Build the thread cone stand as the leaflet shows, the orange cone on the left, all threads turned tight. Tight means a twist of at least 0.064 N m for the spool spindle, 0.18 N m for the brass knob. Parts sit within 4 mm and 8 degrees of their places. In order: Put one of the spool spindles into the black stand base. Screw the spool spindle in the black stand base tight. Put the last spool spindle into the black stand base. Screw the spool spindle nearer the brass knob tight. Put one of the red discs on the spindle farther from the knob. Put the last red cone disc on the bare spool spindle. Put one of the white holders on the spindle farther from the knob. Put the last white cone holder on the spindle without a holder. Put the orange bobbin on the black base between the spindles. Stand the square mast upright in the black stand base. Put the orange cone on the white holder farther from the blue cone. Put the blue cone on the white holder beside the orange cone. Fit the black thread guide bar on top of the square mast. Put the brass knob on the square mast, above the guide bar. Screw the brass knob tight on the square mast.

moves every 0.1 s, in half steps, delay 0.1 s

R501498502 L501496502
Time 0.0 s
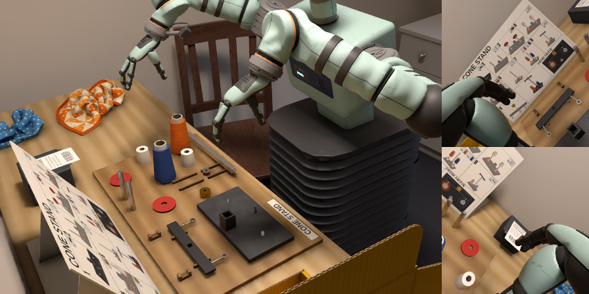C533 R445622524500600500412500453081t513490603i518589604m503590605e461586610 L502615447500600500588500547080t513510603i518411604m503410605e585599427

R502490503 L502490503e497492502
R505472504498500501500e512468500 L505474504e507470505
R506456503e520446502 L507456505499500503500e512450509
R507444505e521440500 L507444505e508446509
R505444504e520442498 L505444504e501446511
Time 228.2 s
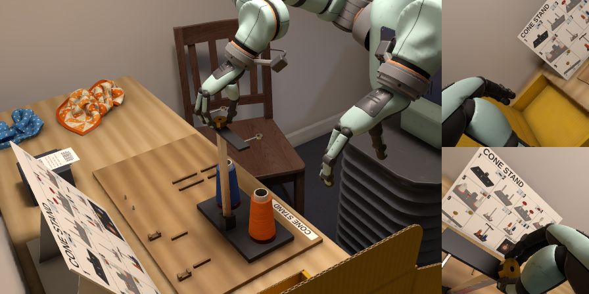C533 R493610446500600500402500482021t511522604i520555605m505556605e512557526 L541595384500600500589500547080t513510603i518411604m503410605e628573368

R502498503500598500500
R504498502500598500500
R503498501502598499500t503511498
R503498501500570500500t502505499i499497499m500498499
R503496501498528501500t500499500i500501500m500501500
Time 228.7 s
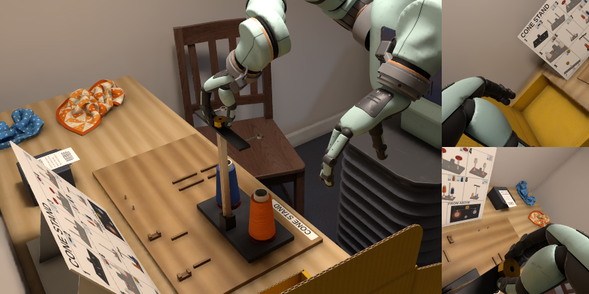C533 R493610446500600500427500568021t511522604i520555605m505556605e528552502 L541595384500600500589500547080t513510603i518411604m503410605e628573368

hold
R501498506t500498500i500502500m500502500
Rt500498500i500502500m500502500
R502498503500498500500t500497500i500504500m500503500
R501498502500472500500t500497500m500503500
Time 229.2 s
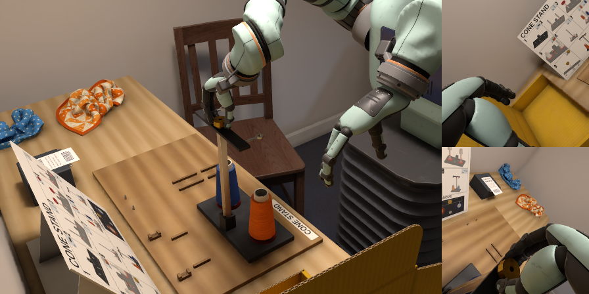C533 R493610446500600499436500577026t511520604i520557605m505558605e531553499 L541595384500600500589500546080t513510603i518411604m503410605e628573368

R502498503500434500500t501498500i500504500
R501498506500410500500
R501496506500404500500
R502496503500404500500t501500500
R501496502500404500500
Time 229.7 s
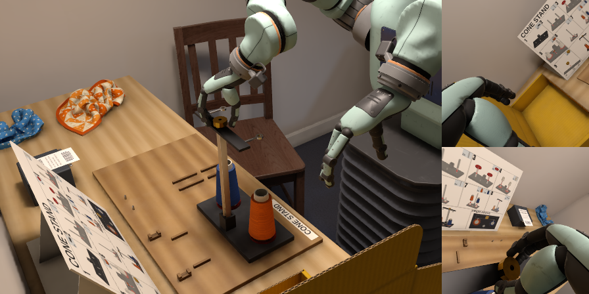C533 R493610446500600500403500526032t512517604i520562605m505561605e521551514 L541595384500600500589500546080t513510603i518411604m503410605e628573368

R501498502499404498500
R499498503499404498500
R499498503498404501500
R500498504498404501500
R500498504499404498500
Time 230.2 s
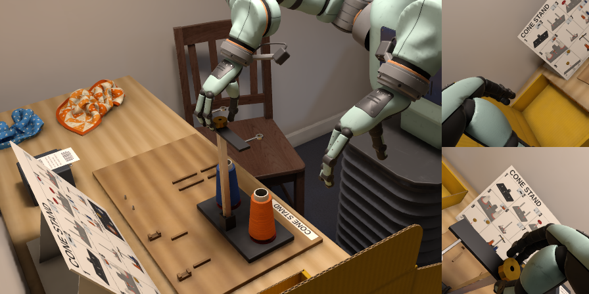C533 R494610446499600500421499438032t513517604i520562605m505561605e507564536 L541595384500600500589500547080t513510603i518411604m503410605e628573368

R499498503499404498500
R500500500499402498500
R500500500502402499500
R501498502500404500500
R501498502500404500500i500499500m501500500
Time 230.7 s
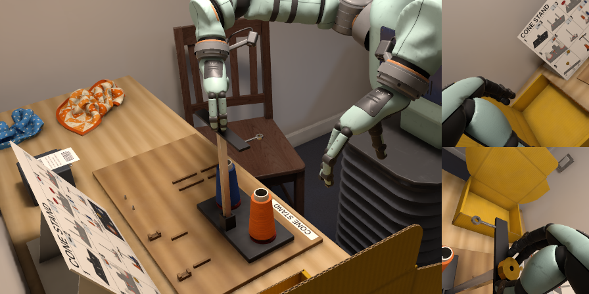C533 R493610446499600501502501400032t513517604i520562605m505561605e503580540 L541595384500600500589500547080t513510603i518411604m503410605e628573368

R501498502500402500500t500505500i500494500m501495500
R503496501500402500500
R503498501498428501500i500494500m500495500e522508418
R504500502499468503500t500501500i500494500m500495500
Ri500499500m500499500
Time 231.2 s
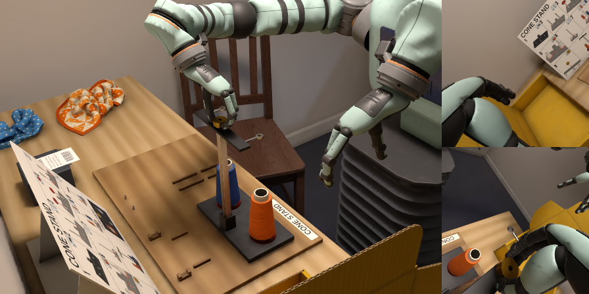C533 R493610446500600499577499436024t513520605i520557606m506557605e506586521 L541595384500600500589500547080t513510603i518411604m503410605e628573368

Rt500506499i499498499m500498499
R500498504t501511498i499497499m500498499
Rt501513497i499495498m499496498
Rt500511497
Rt500511497i499493498m500494498
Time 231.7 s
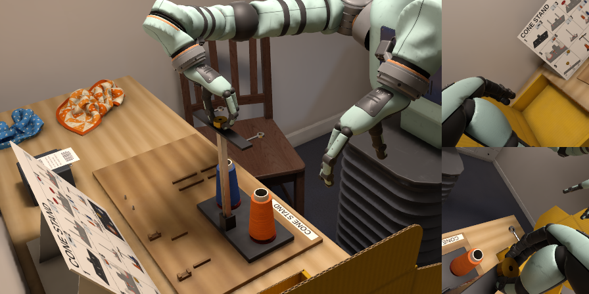C533 R493610446499600499579500438022t513522604i520556605m506556605e507586520 L541595384500600500589500547080t513510603i518411604m503410605e628573368

hold
R502496503500508500500
R502498503500542500500
R502498503500578500500
R501496506499594498500
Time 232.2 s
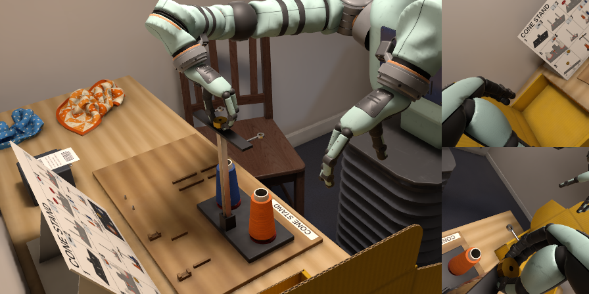C533 R493610446499600500569501428021t512522604i520555605m506556605e505587524 L541595384500600500589500546080t513510603i518411604m503410605e628573368

R501496506499598498500
R502498503499598498500
R503498501498598501500
R503498501498598501500t503511498i499495499
R503498501497596499500
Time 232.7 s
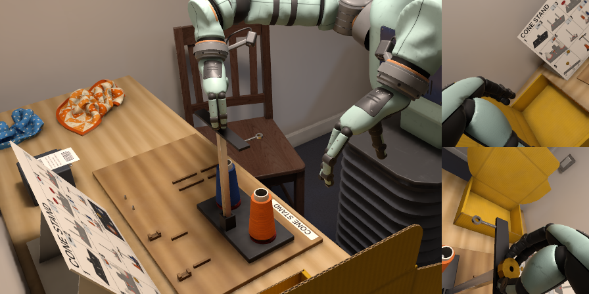C533 R493610446500600501485501401021t511522604i520555605m506556605e503580541 L541595384500600500589500547080t513510603i518411604m503410605e628573368

R501498502499598498500
R501498502500598500500
R501498502500598500500
R501498502500598500500t504511497
R504498502500598500500
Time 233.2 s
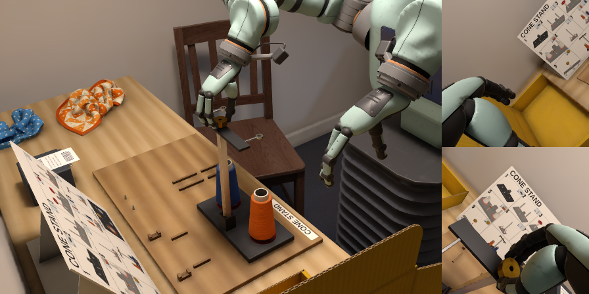C533 R493610446500600499412500453021t511522604i520555605m506556605e508564533 L541595384500600500589500547080t513510603i518411604m503410605e628573368

R504498502502598499500
R501498502502598499500
R501498502500598500500
R504498502500600500500
R504498502502592499500t501509498i499496499m499496499
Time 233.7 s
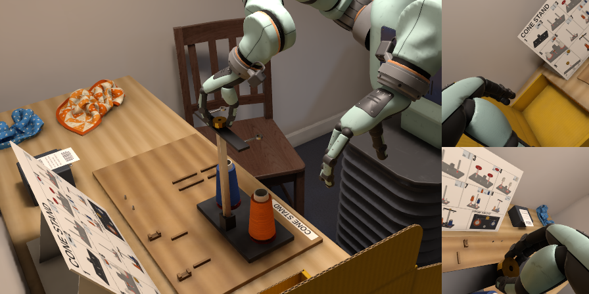C533 R493610446500600499410500543021t513522604i520555605m506556605e522553511 L541595384500600500589500547080t513510603i518411604m503410605e628573368

R503496501500556500500t500503500i500498500m500499500e542510441
Rt500499500i500501500m500501500
Rt501499500i500501500
R503498505500498500500t501498500i500502500m500502500
Rt501498500i500503500m500503500
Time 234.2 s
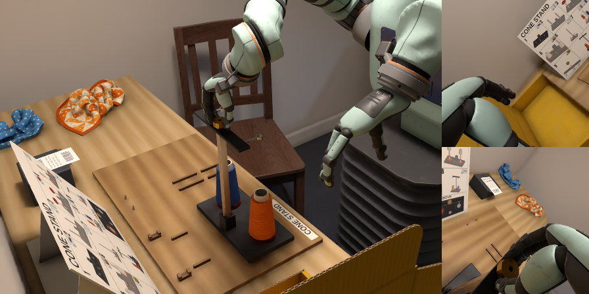C533 R493610446499600500436500577024t512520605i520556606m506557605e531553499 L541595384500600500589500547080t513510603i518411604m503410605e628573368

R502498503500490500500t500496500i500504500m500504500
R502498503500452500500t500498500i500504500
R500498504502414499500m500502500
R500496504500396500500
R502496503497392499500
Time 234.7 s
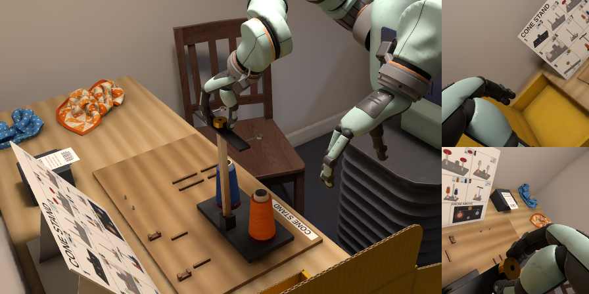C533 R493610446500600501413499550031t513517605i521561606m506561605e525550507 L541595383500600500589500547080t513510603i518411604m503410605e628573368

R502496503499392498500
R499498503500392500500
R501498502498392501500
R502498503499392498500
R500498504499392498500
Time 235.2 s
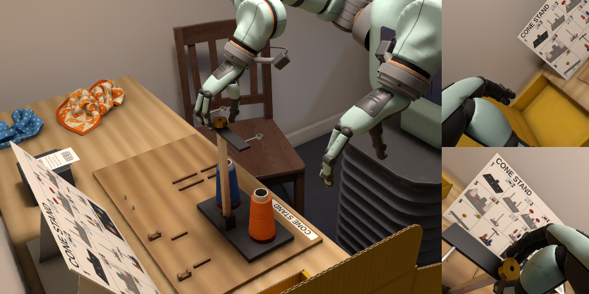C533 R493610446499600500408500460032t513517605i521562606m506561605e509561533 L541595384500600500589500546080t513510603i518411604m503410605e628573368

R499498503499392498500
R499498503499392498500
R499498503499392498500
R500500500499392498500
R500500500500392500500t500504500i499496500m500497500
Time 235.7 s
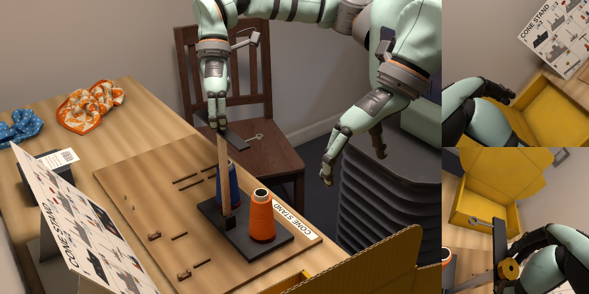C533 R493610447499600501497501400032t513517605i521562606m506561605e503579541 L541595384500600500589500547080t513510603i518411604m503410605e628573368

R503498501498392501500t500506500i499494500m500495500
R504496502498400501500i500494500m500495500
R504498502500438500500t500505500i500494500m500495500
R504498502501478502500t500501500i500498500m500499500
R502498503501496502500t500506499i499497499m500498499
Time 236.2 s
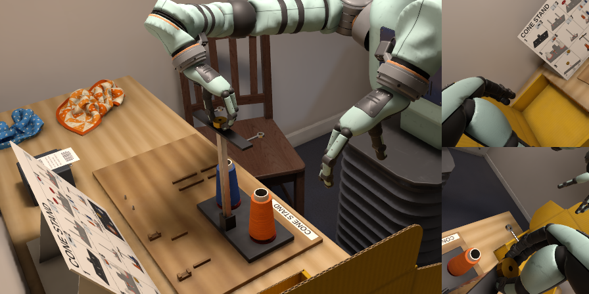C533 R493610446500600499576499434023t513521605i520556606m506557606e506585522 L541595384500600500589500547080t513510603i518411604m503410605e628573368

Rt500510497i499496498m500497498
Rt500512497i499495498m500496498
R502498503500508500500
R502496503500546500500t500511497i499493498m500494498
R502496503500588500500
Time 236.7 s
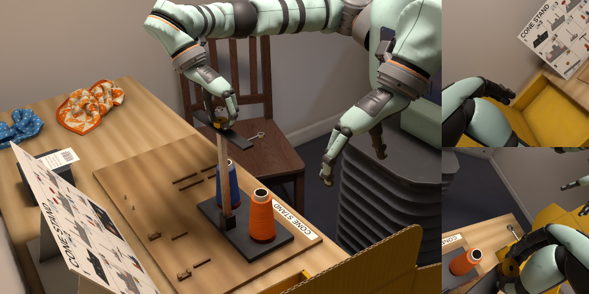C533 R493610446500600500575500434022t513522604i520556605m506557605e506585522 L541595384500600500589500547080t513510603i518411604m503410605e628573368

R501498506500606500500
R501496506500610500500e494478566
R502496503497608499500
R503496501497608499500
R503498501500610500500
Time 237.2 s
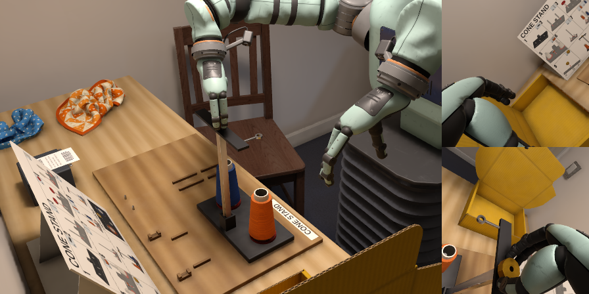C533 R493610447500600500491500400021t512522604i520555605m506556605e503580541 L541595384500600500589500547080t513510603i518411604m503410605e628573368

R503498501500610500500
R503496501498608501500
R501496502500610500500t503512497i499494499m499495499
R501498502500610500500
R501498502501610502500
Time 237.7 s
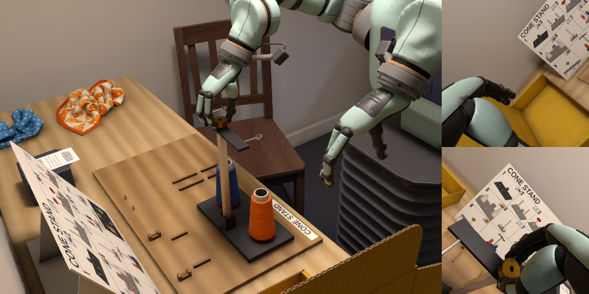C533 R493610446501600500415500448021t512522604i520555605m506556605e509562532 L541595384500600500589500547080t513510603i518411604m503410605e628573368

R502498503503610501500
R502498503503610501500
R502496503501610502500
R502496503500602500500t502509498i500495499m500496499
R503496501500560500500t501503500i500498500m500499500
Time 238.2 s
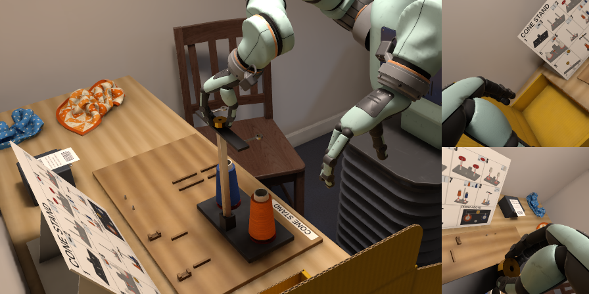C533 R493610446500600500418500557021t512522604i520555605m505556605e526551506 L541595384500600500589500547080t513510603i518411604m503410605e628573368

R503496501500518500500t500499500i500501500m500501500
Rt500499500i499501500m500501500
Rt500498500i499502500m500502500
R502498503500498500500t500498500i500503500m500503500
R502498503500492500500t500496500i500504500m500504500
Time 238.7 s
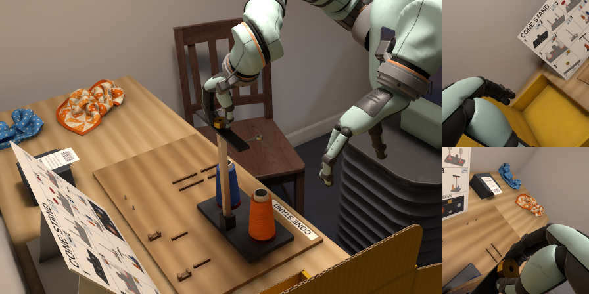C533 R493610446500600500436500577025t512520605i520557606m505558605e531553499 L541595384500600500589500546080t513510603i518411604m503410605e628573368

R502498503500458500500t500498500
R500498504500420500500t501498500i500503500
R501496506500404500500
R500496504498402501500
R499496503497402499500
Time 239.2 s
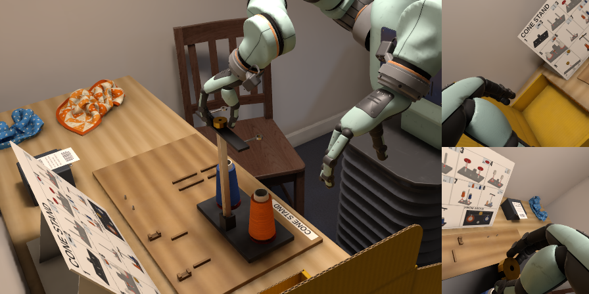C533 R493610446500600501407500536032t512517604i520562606m505562606e523551512 L541595384500600500589500546080t513510603i518411604m503410605e628573368

R501496502500402500500
R501498502500404500500
R501498502499404498500
R500498504499402498500
R499498505500402500500
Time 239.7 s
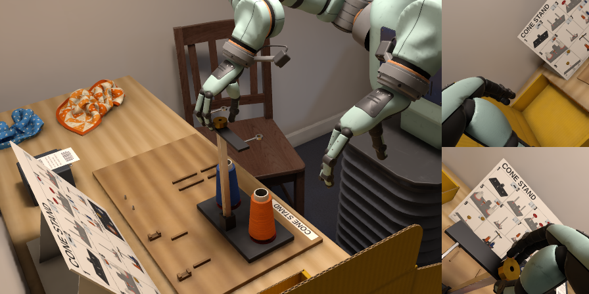C533 R494610446500600500416500446032t513517604i520562606m505562606e508563534 L541595384500600500589500547080t513510603i518411604m503410605e628573368

R499498503499402498500
R499500503499402498500
R501500502499402498500
R500498500500402500500
R500498500500402500500
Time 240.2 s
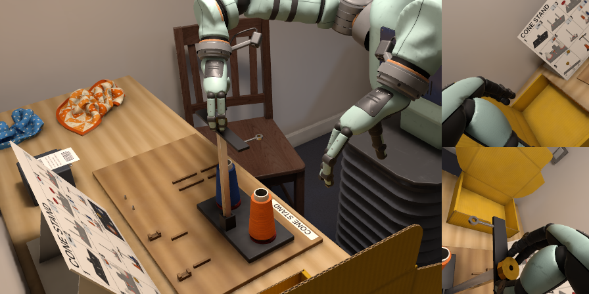C533 R493610447499600501485500401032t513517604i520562606m505562606e503579541 L541595384500600500589500547080t513510603i518411604m503410605e628573368

R503498501500402500500t500503500i500496500m500497500
R504498502498402501500t500506500i500493500m500494500
R504498502498408501500
R503498501500442500500t500505500i500493500m501494500e524502424
Rt500501500i500498500m501499500
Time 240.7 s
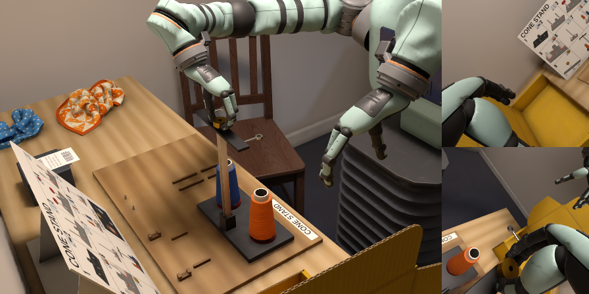C533 R493610446500600499576499435024t513521605i520557606m505557606e506585522 L541595384500600500589500547080t513510603i518411604m503410605e628573368

R503498505501498502500t500505499i500496499m500498499
Rt500510497i499495498m500497498
Rt500512497i499494498m499495498
Rm500495498
Rt500512497i499493498m500494498
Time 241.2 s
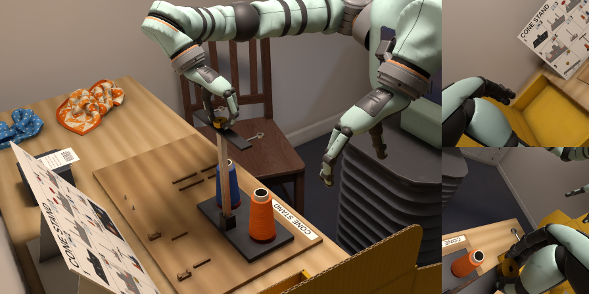C533 R493610446500600499581500442022t513521604i520555606m505556605e507586518 L541595384500600500589500547080t513510603i518411604m503410605e628573368

hold
R502496503500526500500
R502496503500566500500
R501496506500592500500
R501498506500600500500
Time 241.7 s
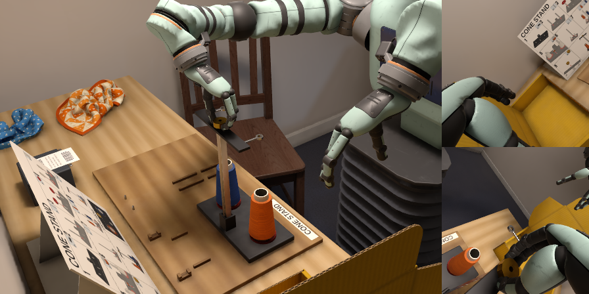C533 R493610446500600500565500424021t512522604i520555605m505556605e505587525 L541595384500600500589500546080t513510603i518411604m503410605e628573368

R502496503498600501500
R503496501497598499500t503512497
R503498501499598498500
R501498502500598500500
R502498503500598500500
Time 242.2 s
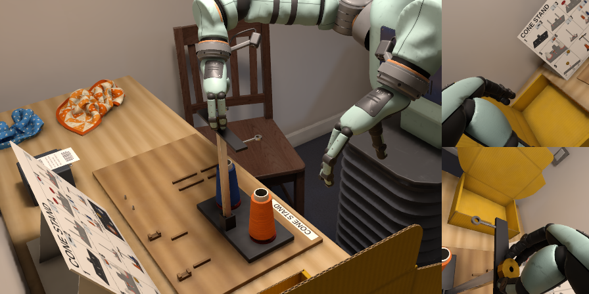C533 R493610446500600500486500401021t511522604i520555605m505556605e503579541 L541595384500600500589500547080t513510603i518411604m503410605e628573368

R502498503497600499500
R503496501497600499500
R503498501500600500500t504512497
R501498502502600499500
R501498502502598499500
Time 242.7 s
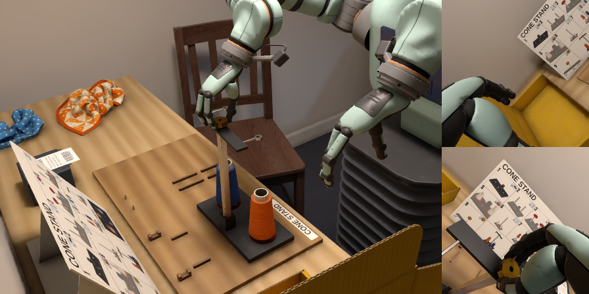C533 R493610446500600499408500462021t512522604i520555605m505556605e509563531 L541595384500600500589500547080t513510603i518411604m503410605e628573368

R504498502500598500500
R504496502500600500500
R502498503502600499500
R504498502502600499500i499494499
R503496501500572500500t501505499i500497499m500498499e552510426
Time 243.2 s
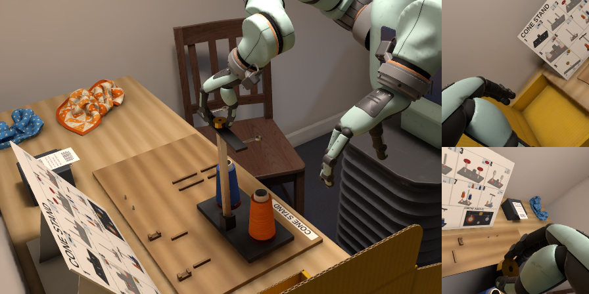C533 R493610447500600500415500553021t513522604i520555605m505556605e524552508 L541595384500600500589500547080t513510603i518411604m503410605e628573368

R503496501498530501500t500499500i500500499m500501500
Ri500501500
R503498505500498500500t500498500i500502500m500502500
Rt500498500i500502500m500502500
R502498503500498500500t500497500i500503500m500503500
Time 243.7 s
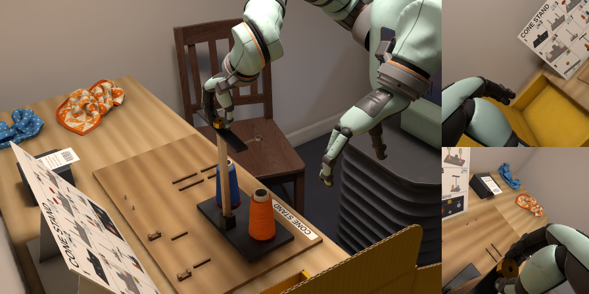C533 R493610446500600500436500577025t513520605i521556605m506557605e531553499 L541595384500600500589500547080t513510603i518411604m503410605e628573368

R501498502500472500500t500497500i500504500m500503500
R501498502500432500500t500498500i499504500m500503500
R500496504500408500500
R501496506500402500500
R501496506500400500500
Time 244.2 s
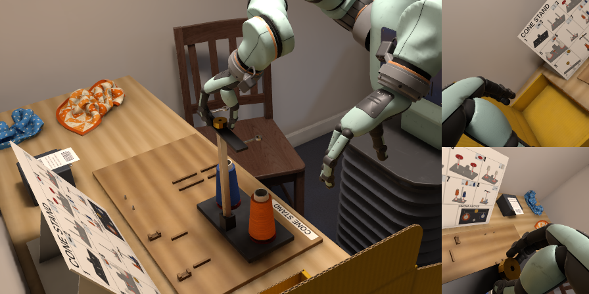C533 R493610446500600500414500551032t513517605i520561605m506561605e524550510 L541595383500600500589500547080t513510603i518411604m503410605e628573368

R501496502497400499500
R501498502497402499500
R499498503500402500500
R499498503500402500500
R500498504499400498500
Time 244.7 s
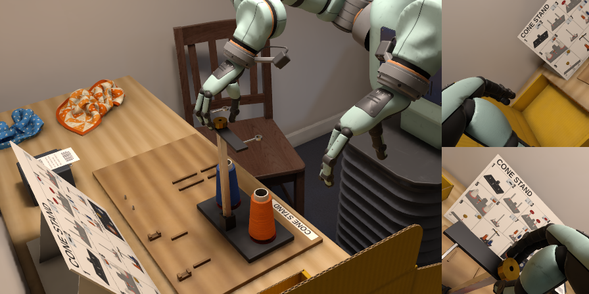C533 R494610446499600500413500451032t513517605i520562605m506562605e509561533 L541595384500600500589500547080t513510603i518411604m503410605e628574368

R500498504499400498500
R499498503499402498500
R498500501499402498500
R500500500500400500500
R501498502500400500500
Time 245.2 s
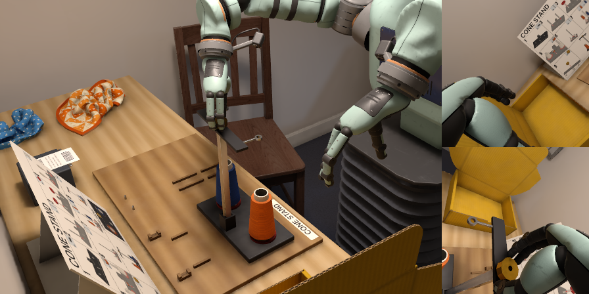C533 R493610447500600500480500402032t513517605i520562605m506562605e503578541 L541595384500600500589500547080t513510603i518411604m503410605e628573368

R503498501500400500500t500502500m500499500
R503498501498400501500t500506500i500495500m500495500
R503496501498402501500e527510395
R504496502501428502500t500505500i500495500m500495500
R504500502501468502500t499500500i500495500m500495500
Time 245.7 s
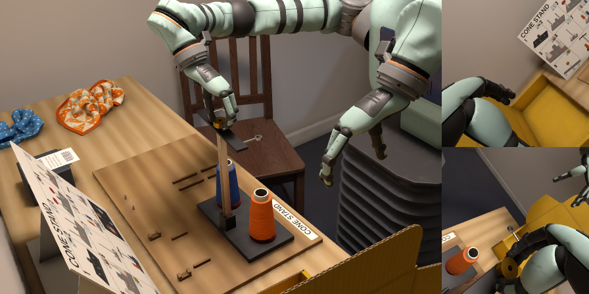C533 R493609446500600499575499434025t513521605i520558605m506558605e506586522 L541595384500600500589500547080t513510603i518411604m503410605e628573368

R502500503501492502500t500502500i500499500m500499500
R501498506t500507498i500498499m500499499
Rt501513497i500497499m500498499
Ri499495499
R503498501500504500500i499494498m500495498e501508495
